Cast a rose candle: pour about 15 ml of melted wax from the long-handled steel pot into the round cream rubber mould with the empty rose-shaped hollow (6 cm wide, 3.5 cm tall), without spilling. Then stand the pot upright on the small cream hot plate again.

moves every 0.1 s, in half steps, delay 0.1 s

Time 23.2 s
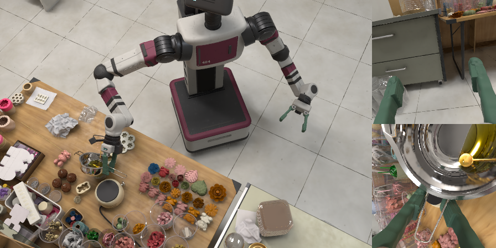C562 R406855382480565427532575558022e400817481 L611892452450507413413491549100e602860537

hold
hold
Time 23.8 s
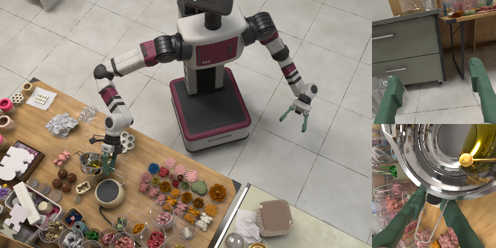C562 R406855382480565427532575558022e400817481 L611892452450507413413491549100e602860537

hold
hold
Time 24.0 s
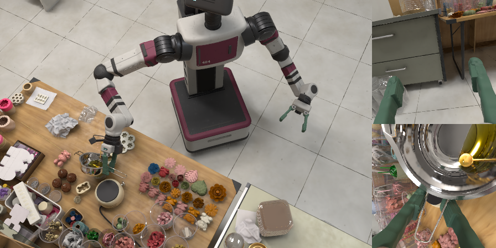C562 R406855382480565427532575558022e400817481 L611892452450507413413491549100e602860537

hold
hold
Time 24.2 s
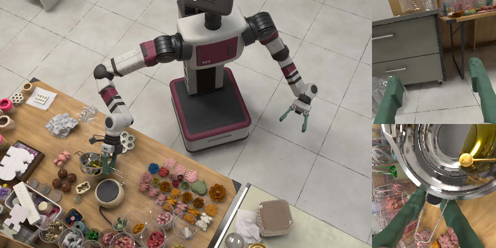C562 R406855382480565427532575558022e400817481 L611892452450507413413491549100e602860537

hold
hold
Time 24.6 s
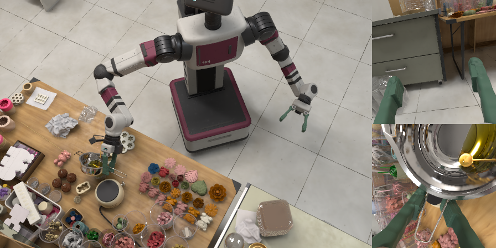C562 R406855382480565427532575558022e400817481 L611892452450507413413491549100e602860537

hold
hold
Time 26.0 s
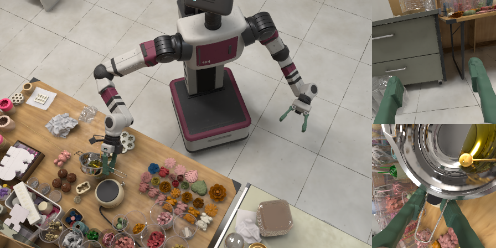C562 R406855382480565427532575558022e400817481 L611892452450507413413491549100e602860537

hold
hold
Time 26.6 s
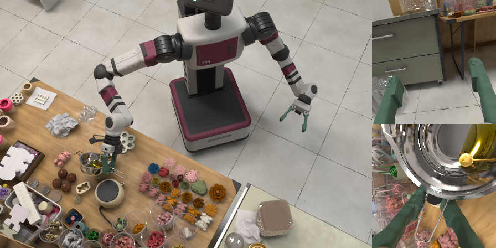C562 R406855382480565427532575558022e400817481 L611892452450507413413491549100e602860537

hold
hold
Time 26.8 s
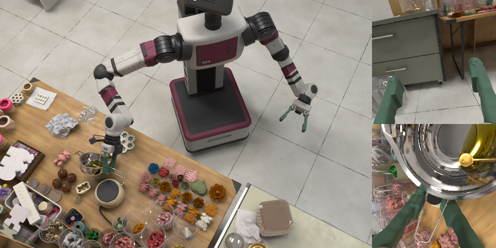C562 R406855382480565427532575558022e400817481 L611892452450507413413491549100e602860537

hold
hold
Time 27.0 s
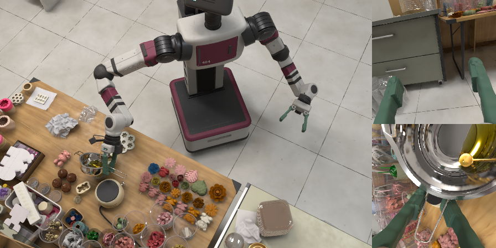C562 R406855382480565427532575558022e400817481 L611892452450507413413491549100e602860537

hold
hold
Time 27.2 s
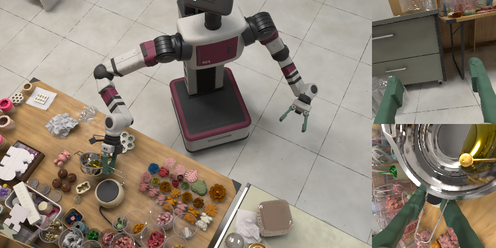C562 R406855382480565427532575558022e400817481 L611892452450507413413491549100e602860537

hold
hold
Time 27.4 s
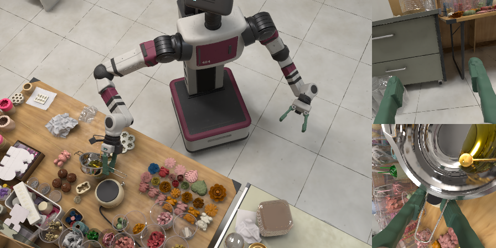C562 R406855382480565427532575558022e400817481 L611892452450507413413491549100e602860537

hold
hold
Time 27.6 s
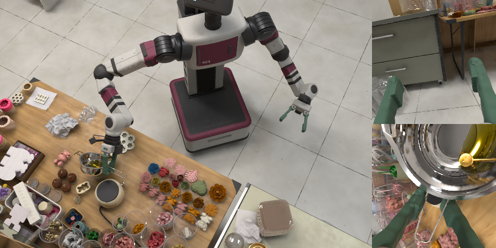C562 R406855382480565427532575558022e400817481 L611892452450507413413491549100e602860537

hold
hold
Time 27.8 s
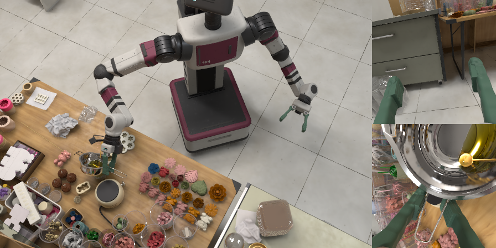C562 R406855382480565427532575558022e400817481 L611892452450507413413491549100e602860537

hold
hold
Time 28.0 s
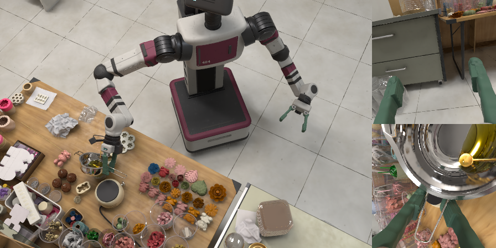C562 R406855382480565427532575558022e400817481 L611892452450507413413491549100e602860537

hold
hold
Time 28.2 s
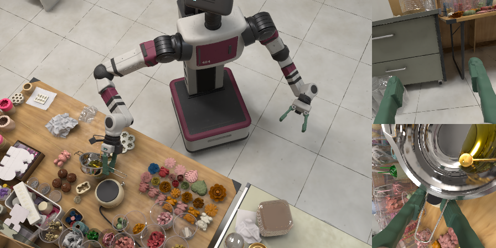C562 R406855382480565427532575558022e400817481 L611892452450507413413491549100e602860537

hold
hold
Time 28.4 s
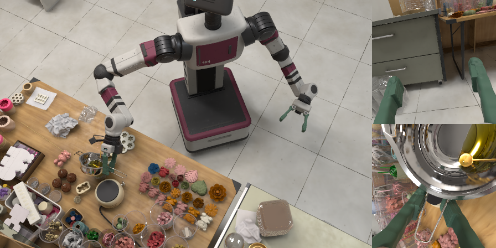C562 R406855382480565427532575558022e400817481 L611892452450507413413491549100e602860537

hold
hold
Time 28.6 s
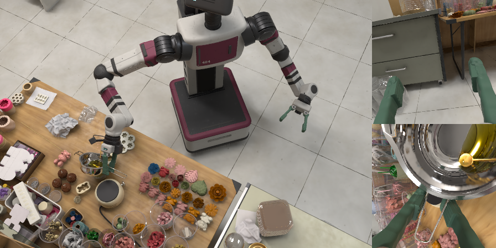C562 R406855382480565427532575558022e400817481 L611892452450507413413491549100e602860537

hold
hold
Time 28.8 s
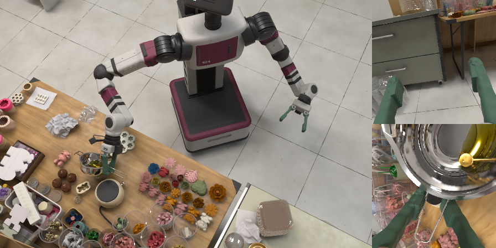C562 R406855382480565427532575558022e400817481 L611892452450507413413491549100e602860537

hold
hold
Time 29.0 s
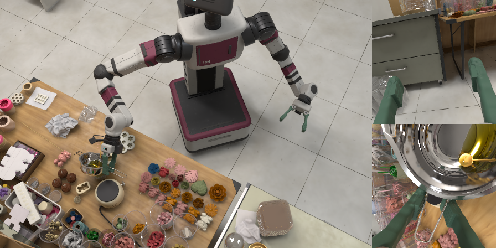C562 R406855382480565427532575558022e400817481 L611892452450507413413491549100e602860537

hold
hold
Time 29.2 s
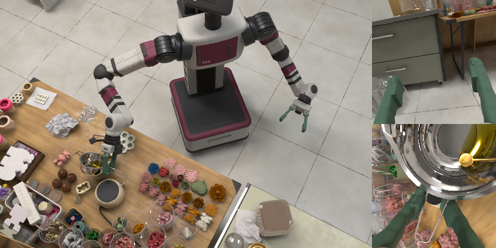C562 R406855382480565427532575558022e400817481 L611892452450507413413491549100e602860537

hold
hold
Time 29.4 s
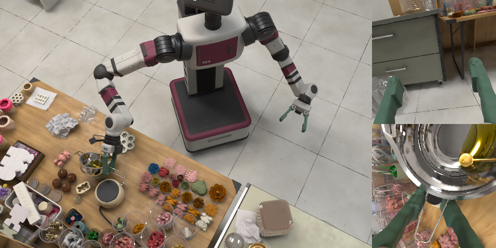C562 R406855382480565427532575558022e400817481 L611892452450507413413491549100e602860537

hold
hold
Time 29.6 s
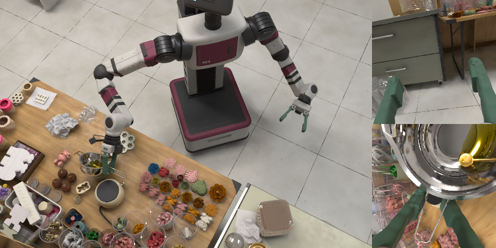C562 R406855382480565427532575558022e400817481 L611892452450507413413491549100e602860537

hold
R504494494504500498500
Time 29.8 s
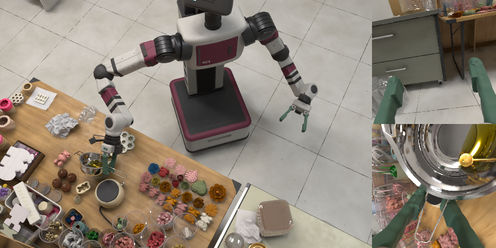C562 R406855382480565427532575558022e400817481 L611892452450507413413491549100e602860537

R508488488507500497500
R511484480513498494500
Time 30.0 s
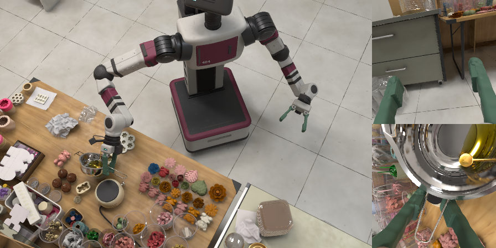C562 R407854381481567428533573559022e400817480 L611892452450507413413491549100e602860537

R515480476517496490500
R518480472521496488500
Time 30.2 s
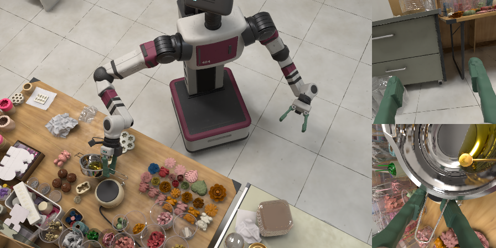C562 R408852378484571432535569564022e400816477 L611892452450507413413491549100e602860537

R521480473525496487500
R521482473525494487500
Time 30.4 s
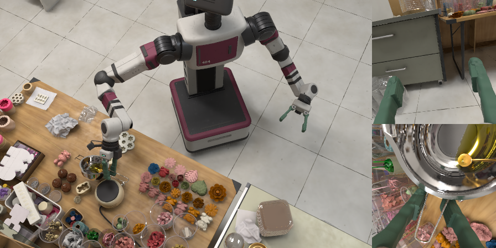C562 R410850375488578438537561570022e402816471 L611892452451507413413491549100e602860537

R519484474526494489500
R520488476526494489500
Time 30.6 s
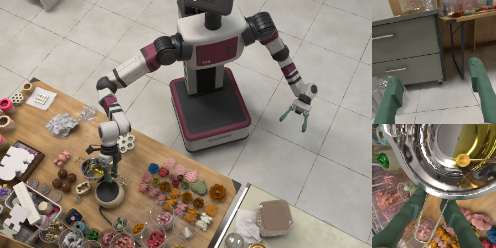C562 R412848372494584446538552576022e405817464 L611892452451507413413491549100e602860537

R520492476526492489500
R518492477524492489500
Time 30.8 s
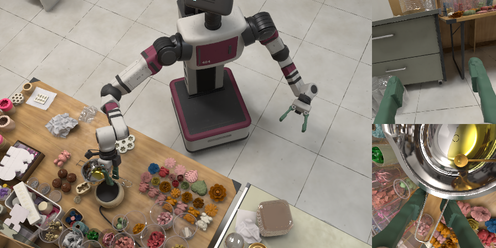C562 R414847369499589454538543582022e410818456 L611892452451507413413491549100e602860537

R520494476524494489500
R520498476525492491500
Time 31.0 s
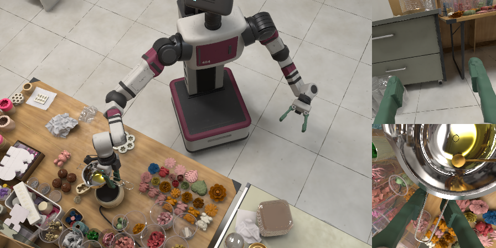C562 R416847367505593463537533587022e416819447 L611892452451507413413491549100e602860537

R522502475523492492500
R523512472519492494500
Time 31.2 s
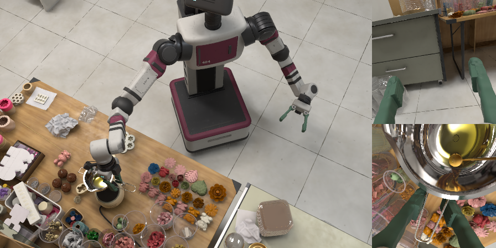C562 R419847364510596472535523591022e424817438 L611892452451507413413491549100e602860537

R523524472514490496500
R518528481507494501500
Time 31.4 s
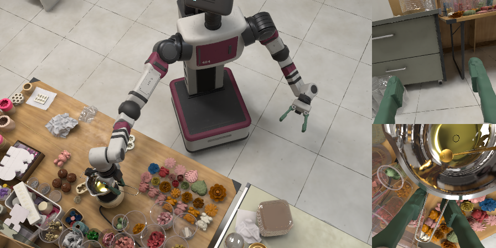C562 R422849361514597480532515594022e432812430 L611892452451507413413491549100e602860537

R506526489500498504500
R498522495
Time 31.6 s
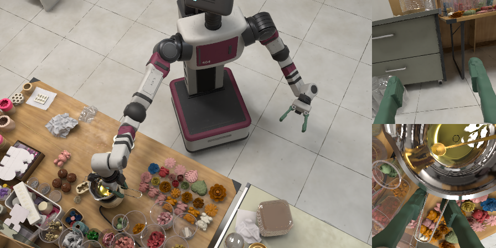C562 R424852359514597482530513595022e439809426 L611892452451507413413491549100e602860537

R499516498
R500508500
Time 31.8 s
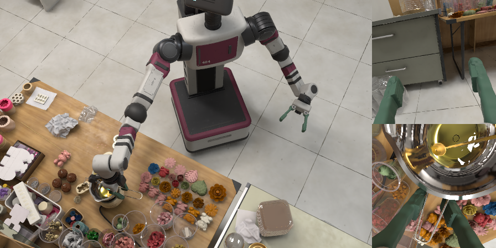C562 R423854359514597481530514594022e439810426 L611892452450507413413491549100e602860537

hold
hold
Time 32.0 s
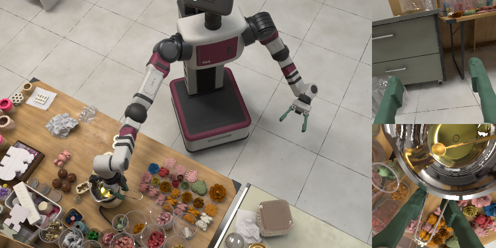C562 R424855359513597481530514594022e439811426 L611892452450507413413491549100e602860537

R499500498500500500534
hold
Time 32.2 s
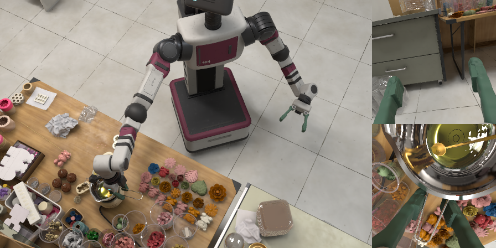C562 R423855359513597481530514594022e439811426 L611892452450507413413491549100e602860537

R500500500
hold
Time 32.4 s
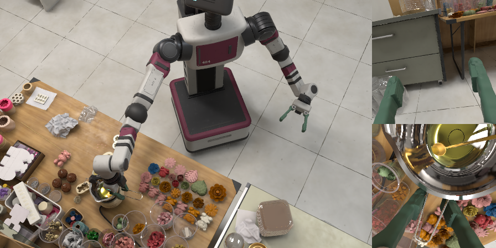C562 R424855359513597481530514594022e440810426 L611892452450507413413491549100e602860537

hold
hold
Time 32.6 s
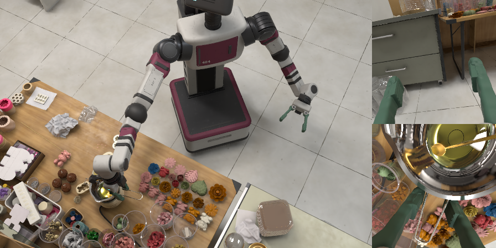C562 R423855359513597481530514594034e440811426 L611892452450507413413491549100e602860537

hold
hold
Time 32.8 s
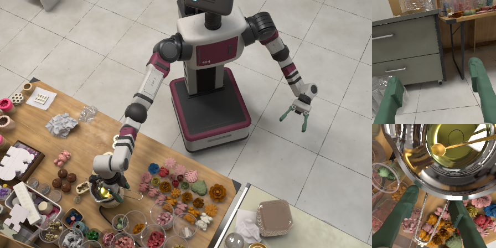C562 R423855359513597481530514594052e440811426 L611892452450507413413491549100e602860537

hold
R501486502
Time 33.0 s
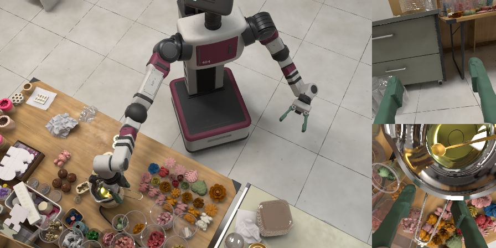C562 R423855359513597481530514594057e440811426 L611892452450507413413491549100e602860537

R500472504
R497462503500502511500
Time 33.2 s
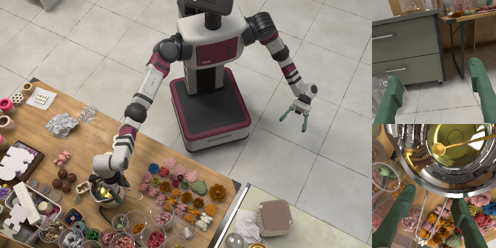C562 R423853359513597481530514594057e439811426 L611892452450507413413491549100e602860537

R494460505503504523500
R491464504504506529500
